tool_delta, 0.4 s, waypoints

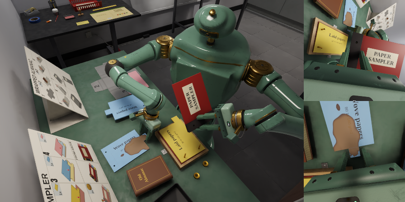R -37 742 469, -22 96 -16, -61 -1 79, 44. L 187 554 402, -72 58 37, -33 -76 55, 31. Base. Camera 773, 0 74 68, 100 0 0

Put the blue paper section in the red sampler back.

R512519486507500471500 L500501499500500500469 B500500500
